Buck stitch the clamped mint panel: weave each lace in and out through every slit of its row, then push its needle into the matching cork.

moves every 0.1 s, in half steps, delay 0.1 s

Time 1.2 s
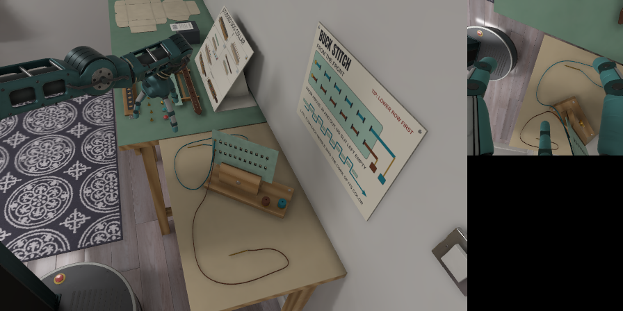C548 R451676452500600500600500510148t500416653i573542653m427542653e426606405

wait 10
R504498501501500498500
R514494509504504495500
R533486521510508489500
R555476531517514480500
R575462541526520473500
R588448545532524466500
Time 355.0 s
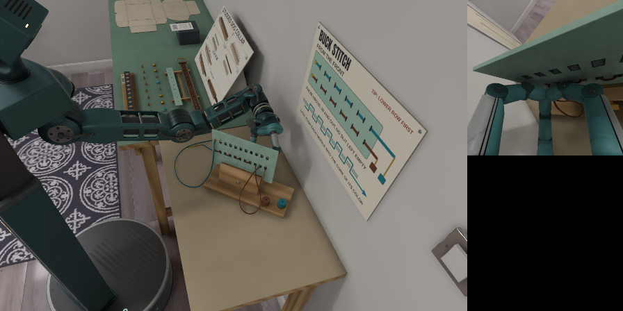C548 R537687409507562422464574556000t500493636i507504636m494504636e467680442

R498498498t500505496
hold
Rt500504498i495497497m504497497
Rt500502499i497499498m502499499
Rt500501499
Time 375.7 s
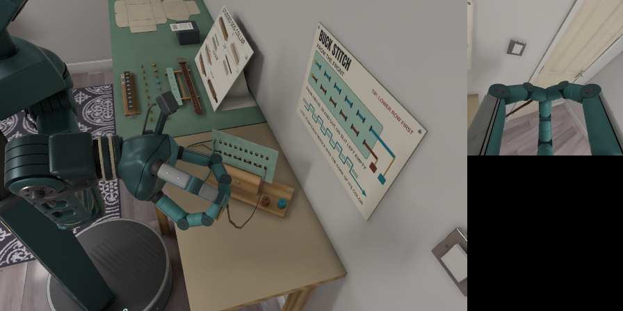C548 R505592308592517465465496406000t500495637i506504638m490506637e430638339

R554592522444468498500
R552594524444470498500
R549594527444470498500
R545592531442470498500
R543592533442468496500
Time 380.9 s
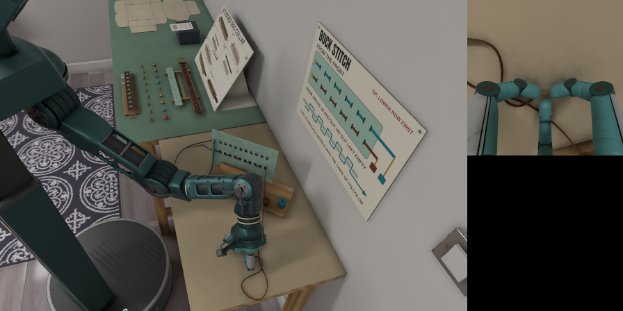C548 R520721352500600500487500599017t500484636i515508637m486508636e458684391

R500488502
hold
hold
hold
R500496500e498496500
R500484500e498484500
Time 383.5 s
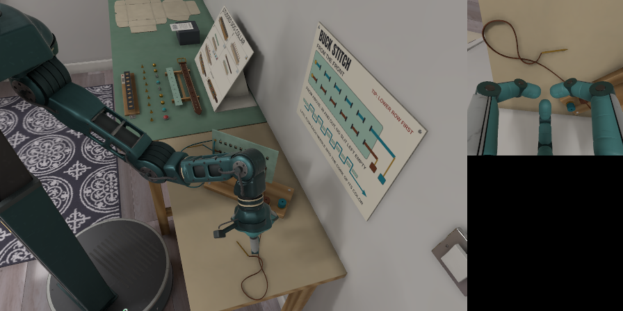C548 R527695354521597513505485599016t500484637i515508637m486508636e459662387

R554444526530544463500
R555440528530544465500
R557440532532544467500
R558436536532546467500
R558436540531548469500
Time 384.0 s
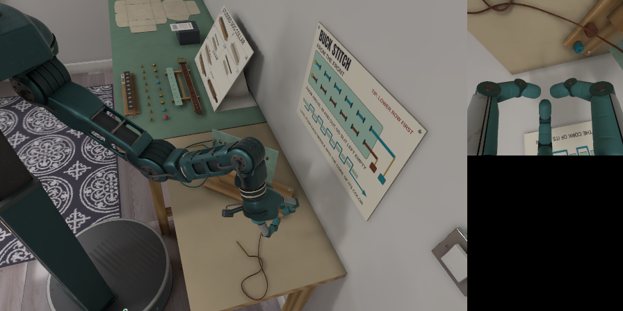C548 R542680361558579522532454582016t500484637i515508637m486508636e461658385

R554438544533548471500
R549438547535550474500
R545444551535550476500
R540450555535550478500
R532454558534550480500
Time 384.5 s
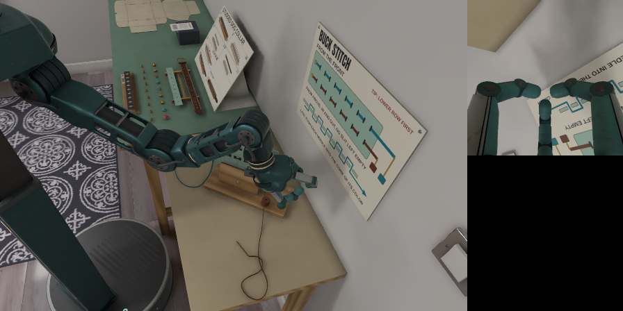C548 R557663373583555509546423545016t500484637i515508637m486508636e465654392

R526460561536550482500
R519470564538552484500
R511478568538552486500
R501488570539550488500
R490496573539550490500
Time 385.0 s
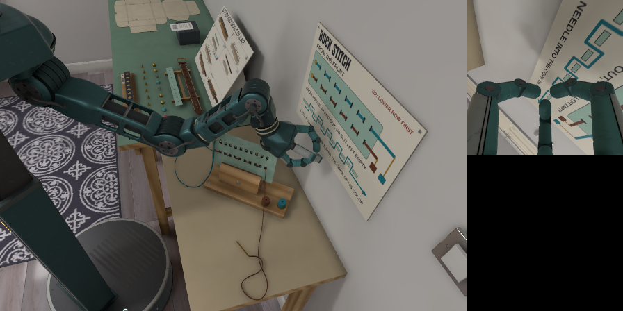C548 R563653389589542484542409495016t500484637i515508637m486508636e468653404

R480506576539550492500
R474516578541550494500
R464528579543550496500
R455534582542550498500
R445546583542550500500
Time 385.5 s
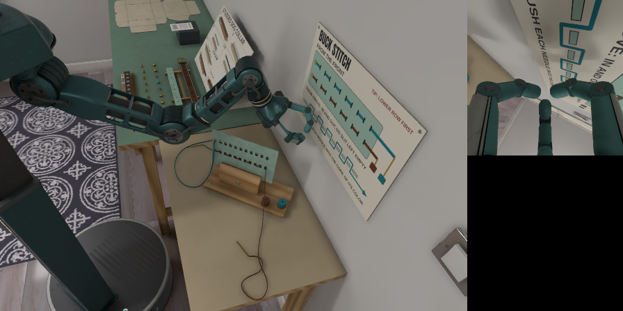C548 R557655409579547460522418446016t500484637i515508637m486508636e467658419

R439554582542548502500
R429562581544546505500
R423566580544546507500
R420572576541544508500
R418572570539542510500
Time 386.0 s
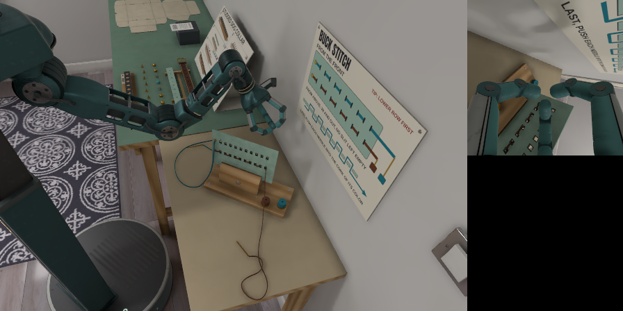C548 R540671431557567452492446416016t500484637i515508637m486508636e458668432

R415572563539538512500
R413574561539536514500
R408574555537536514500
R406572550537536516500
R403570546536534518500
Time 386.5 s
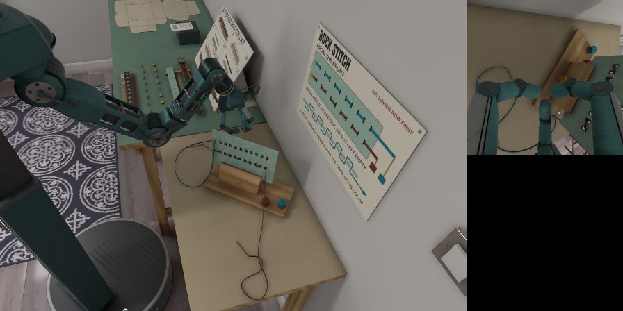C548 R516691449533587464465476410016t500484637i515508637m486508636e445681436

R399568540534532518500
R398564533534532520500
R399558527532530519500
R412546519528524517500
R426534512523520514500
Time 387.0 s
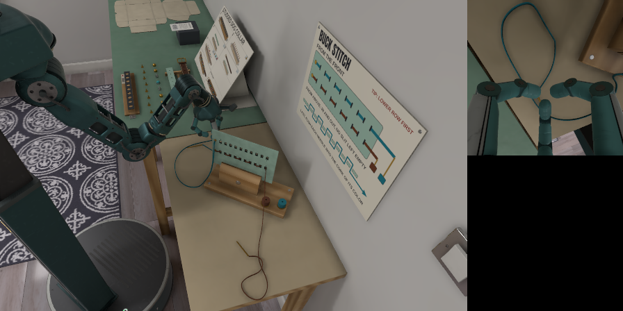C548 R488709460510599487441496419016t500484637i515508637m486508636e427695432

R445524508517514512500
R463516506511508509500
R482508502
R496502500502502502500
hold
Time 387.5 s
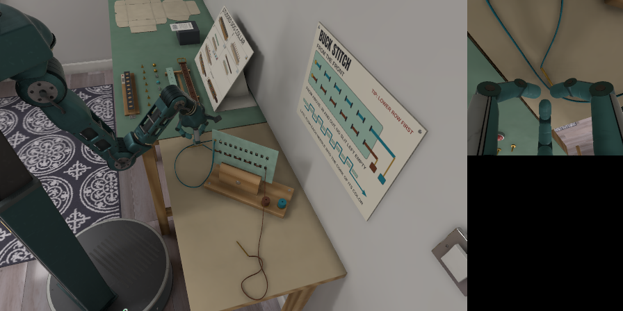C548 R475715462501600500433501426016t500484637i515508637m486508636e417700427

hold
R508510497
R519522494
R521526494
R521524496
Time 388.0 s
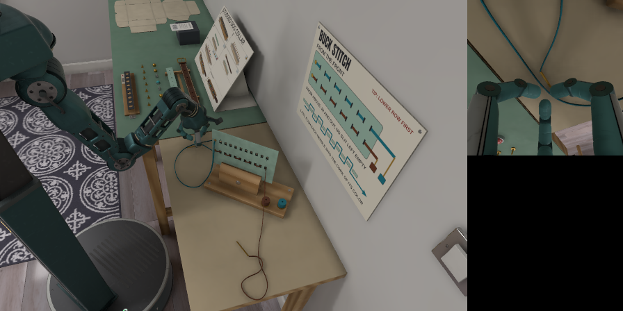C548 R477717461500600500432500427016t500484637i515508637m486508636e417700427

R512522497
R504518498
R500514498
R500514498
hold
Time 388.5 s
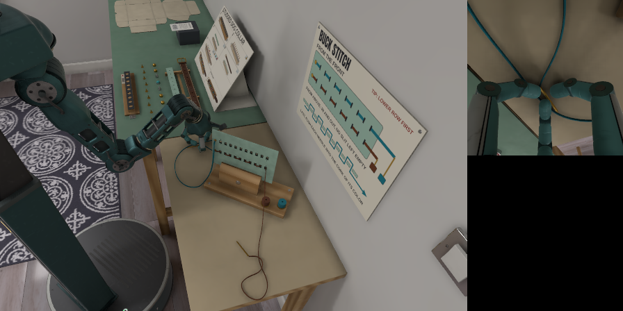C548 R479722461500600501432500426016t500484636i515508637m486508636e416700426

Rt500499501m500500501
hold
hold
Rt500503501i496497500m503498501
hold
Rt500503501i495497500m503498501
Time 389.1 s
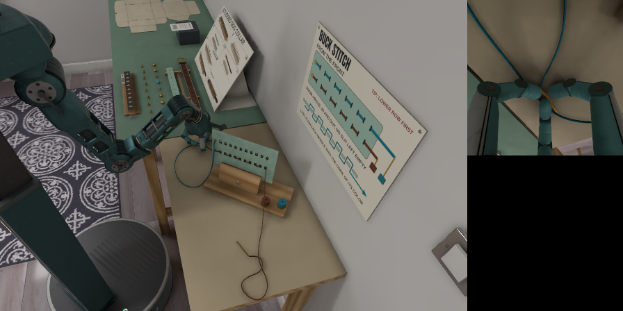C548 R480723461501600501432501426013t500486635i513507637m487507635e416700425

Rt500503501i495497500m503498501
Rt500503501i495497500m503498501
Rt500503501i495497499m503498501
Rt500503501m503498501
R500508500t500503501m503498501
Rt500503501m503498501
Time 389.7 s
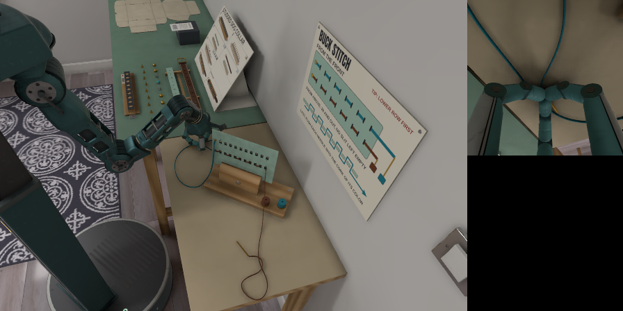C548 R480723461501600501432501426000t500492635i507504637m492505635e416700425

Rt500504501i497498499
Rt500502500i499499498m502499500
Rt500504497i492495493m507496495
Rt500509493i486492487m513493489
Rt500512490i482489483m516491485
Rt500511492i483490485m515491487
Rt500509494i486492489m512493491
Rt500506497i489494493m509495494
Rt500504498i492496496m506497497
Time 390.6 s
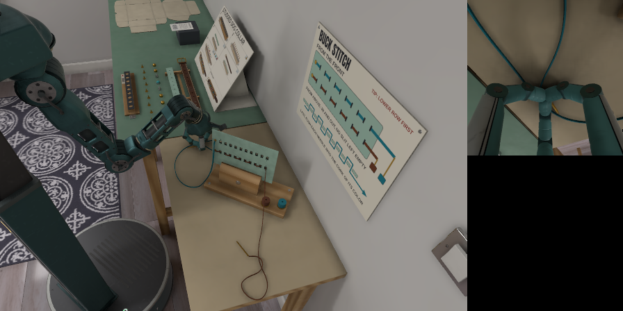C548 R480723461501600501432501426000t500493635i506503636m493504635e416700425

R498502500t500502499i494497497m504498498
R498492500
R500482500t500503498
R500474500t500504498i493496495m505497497
R500474500t500505497i492495494m506497496
R500478500m507496495
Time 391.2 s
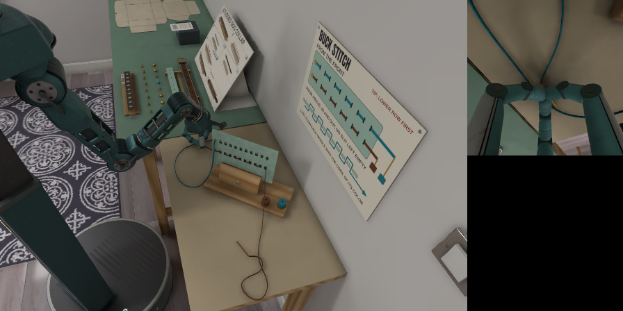C548 R479719461500600501432501426000t500493636i506504637m493504636e418700426

R500484500t500505496i491495493
Rt500506496i490494492m508495494
hold
Rt500503498i494497496m504498497
Rt500501499i497498497m502499498
Rt500500499i498499498m501499499
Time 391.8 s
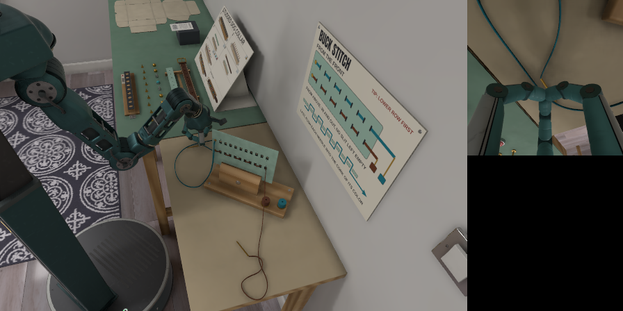C548 R479716461500600500432500426000t500492636i506504637m493504636e419699427

Rt500496500i502501499m498501500
Rt500492500i507504499m494503500
Rt500492500i508505499m493504500
hold
hold
R506502505t500500501i500500501
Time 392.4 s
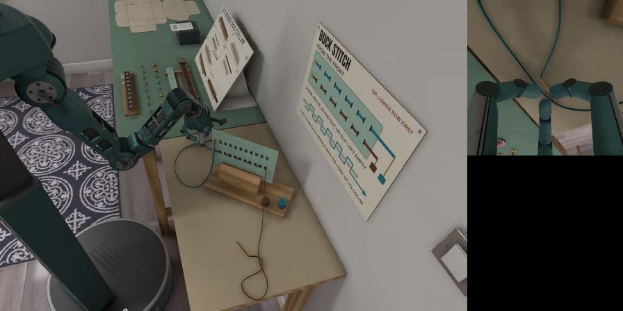C548 R479716461500600500432500426016t500483636i514508636m486508636e419699427

R515506514500498500500
R524510521t500501500
R529514525500498500500
R529514525500496500500
R522512520
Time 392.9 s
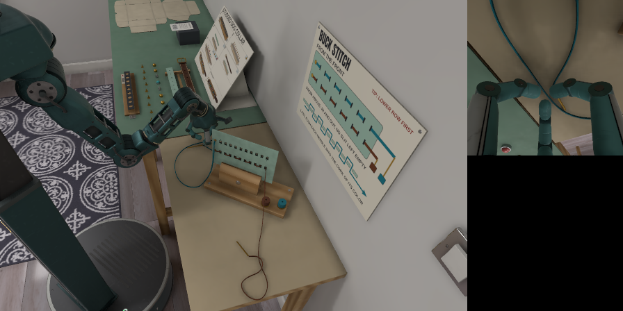C548 R485719465500600500433500425016t500484636i514508637m485508636e422697429

R515512514
R505514507500500498500
R500516502
R500516500
R500512500
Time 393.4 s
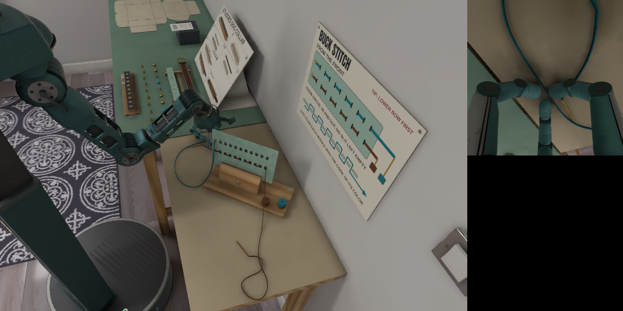C548 R487722468500600500434500425016t500484636i514508637m485508636e423697430

hold
hold
Rt500502500i498499500m502499500
Rt500505500i496498500m504498500
R500502500
Rt500504500i496498500m504498500
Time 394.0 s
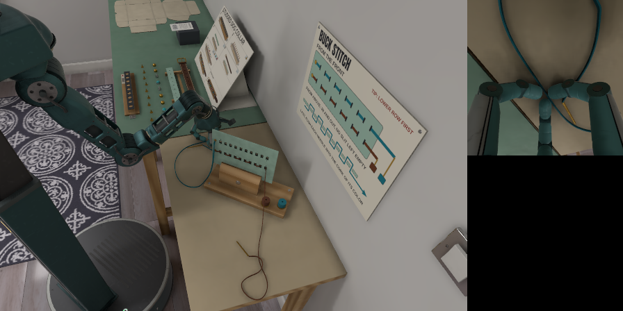C548 R487723468500600500434500425010t500487636i511507636m488507636e423697430

Rt500504500i496498500m504498500
Rt500504500i496498500m504498500
R500502500t500504500i496498500m504498500
Rt500504500i496498500m504498500
Rt500505500i496497500m504498500
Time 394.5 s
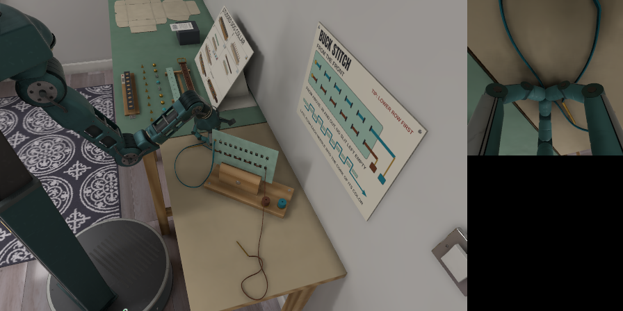C548 R487723468501600500434501425000t500492637i507504637m492504637e423697430

Rt500500499i495497499m505497499
Ri499499499m506497499
hold
Rt500504498i496498497m503498497
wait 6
R493498505
R489492513
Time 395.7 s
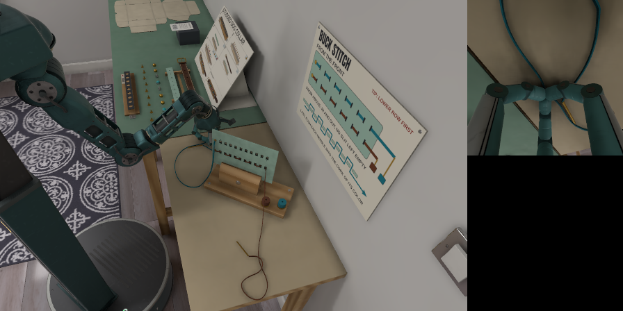C548 R487723468500600500434501425000t500492637i507504637m493504638e423697430

R486494517
R484498518
R484502518
R486504515
R491504509
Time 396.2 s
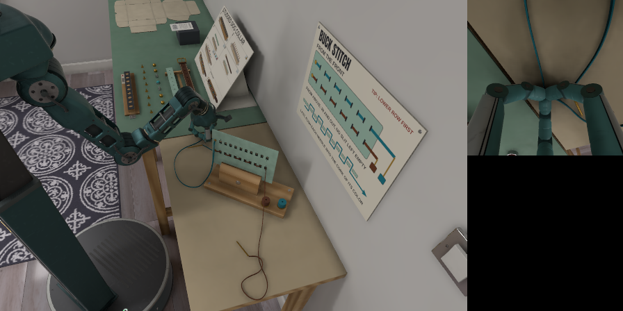C548 R484722472500600500434500425000t500492637i507504638m493504638e421697431

hold
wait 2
Rt500502499i497498498m502499498
Rt500498499i501501498m498501498
Rt500493500i506503499m494503499
Rt500492500i507504499m493504499
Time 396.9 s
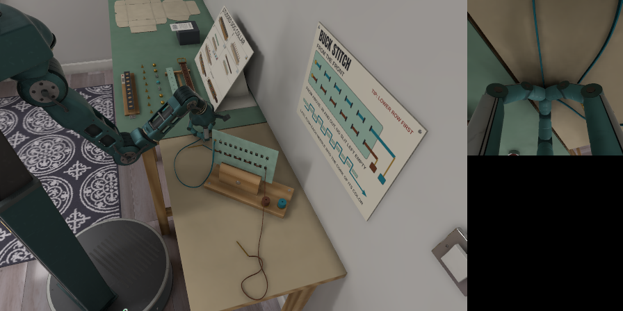C548 R482723473500600500434500425000t500492637i507504637m493504637e420697431

Rt500494500
hold
hold
hold
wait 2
R500492500
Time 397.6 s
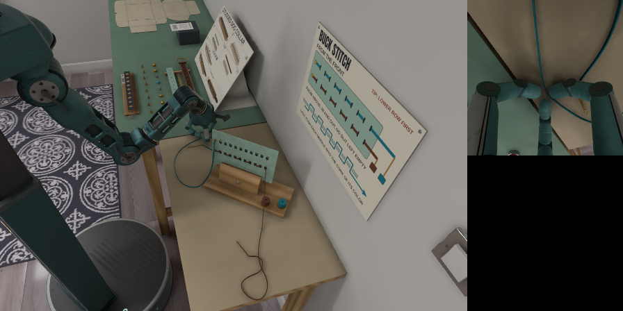C548 R482723473500600500434500425016t500484636i514508636m486508637e420697431

R500478500
R495470493
R486474480500502500500
R476482465
R470486457500502500500
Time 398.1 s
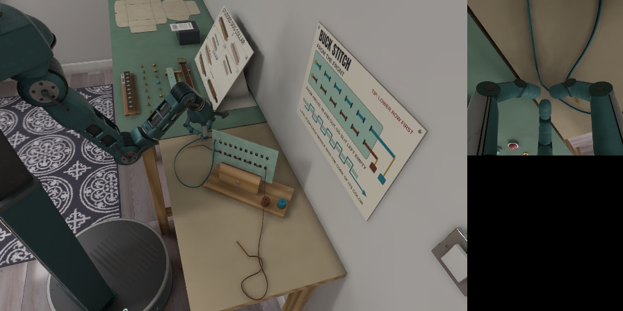C548 R481717470501600500434501425016t500484636i514508636m486508637e421697431

R470488459500502502500
R479490470
R486496482498502500500
hold
R498500498
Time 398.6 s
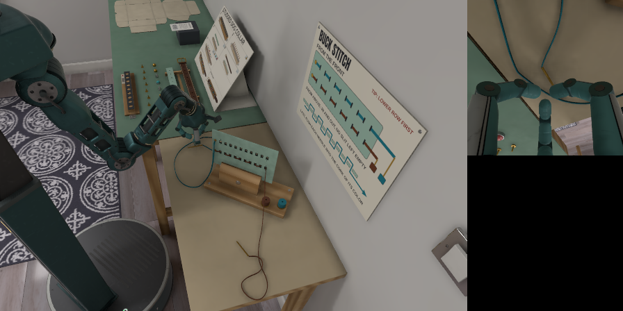C548 R475715462501600500432501426016t500484636i514508636m486508637e417700427

R500500500500500502500
hold
R502500500
R504506498
R508518497
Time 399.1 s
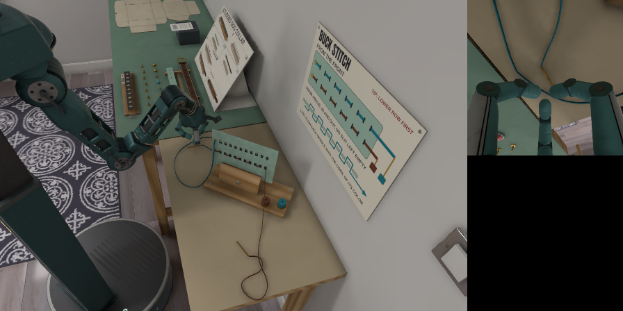C548 R475715462500600500432500426016t500484636i514508636m486508637e417700427

R511526495
R511526495500502500500
R508524497
R504520498
R504514500
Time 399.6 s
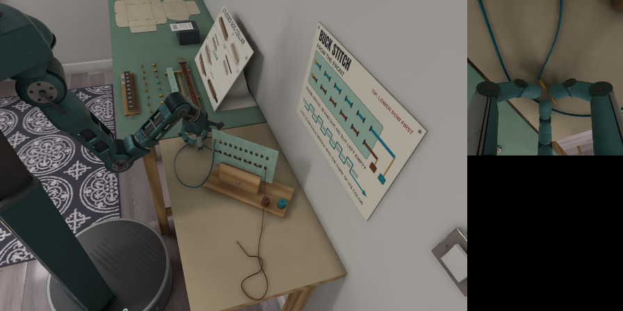C548 R477721461500600500432500427016t500484636i514508636m486508637e416700426

R510508503
R512504503
R512504503
R508506503
hold
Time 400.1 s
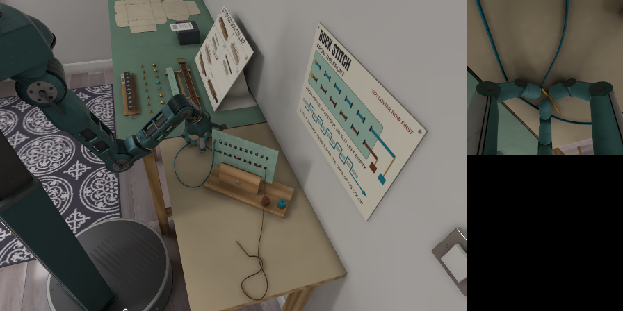C548 R480723462500600500432500427015t500484636i514508636m486508636e416700426

hold
Rt500503501i498499501m502499501
Rt500505501i496498501m504498501
hold
Rt500505500i496498500m504498500
Rt500505500i496497500m504497500
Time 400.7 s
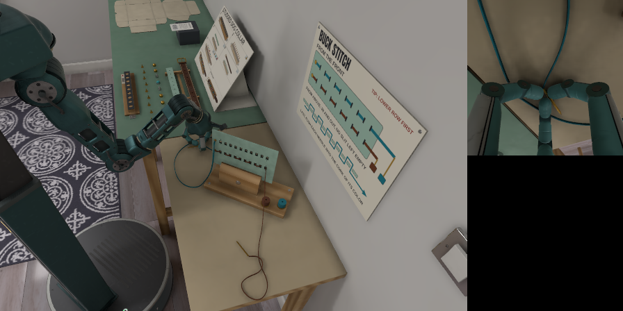C548 R480723462500600500432500427008t500489637i511506637m489506637e416700426

Rt500505500i496498500m504498500
Rt500505500i500500499m504497500
Rt500501499i499499499m501499499
Rt500505495i492496494m507496494
Rt500509492i486492489m512493489
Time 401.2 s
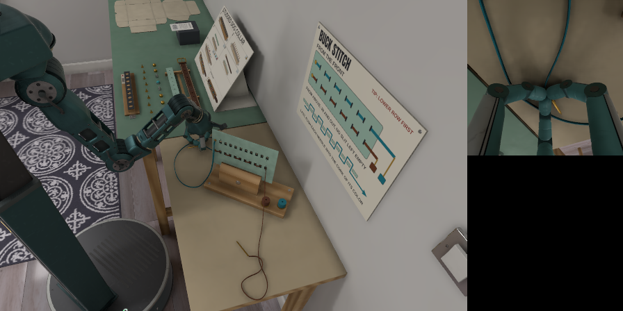C548 R480723462500600500432501427002t500493637i510506637m492505637e416700426

R498502500t500513490i482490485m516491485
R498488500
R498474498500498500500t500512490
R499470494496494496500
R494474485491488491500
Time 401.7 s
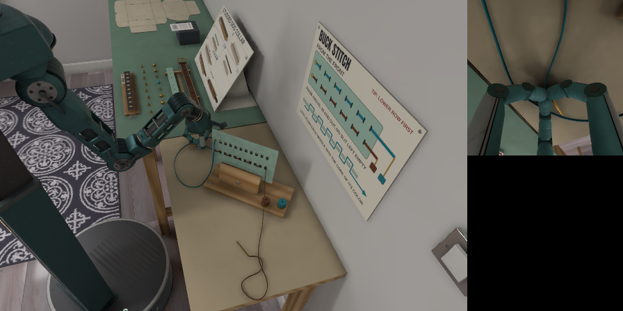C548 R480721462500600500432500427000t500494636i510506636m493504636e417700426

R489476475485478486500
R486478464480470482500
R487480452472464477500
R488482442467458474500
R489484436462456476500
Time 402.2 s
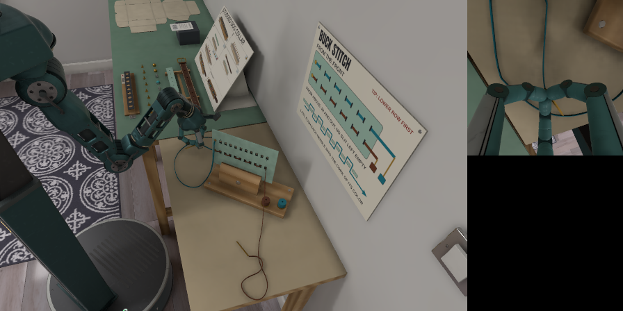C548 R478714453517598487450497414000t500494636i510506636m493504636e414701425

R491486437460456478500
R497486437460454480500t500509493i485492489m512493489
R501488438458454481500t500506494i488493492m509495492
R504488440458454481500t500504497i492495495m506497495
R506488444458456483500t500502498i494497497m503498497
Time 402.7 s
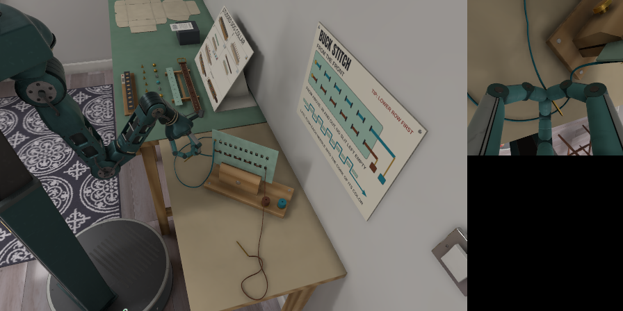C548 R477710436546582467486470406000t500494636i510506636m493504636e404704420

R510486447457456485500
R513484451455454485500
R517484458455454487500
R516484461457454487500
R518484466457454489500
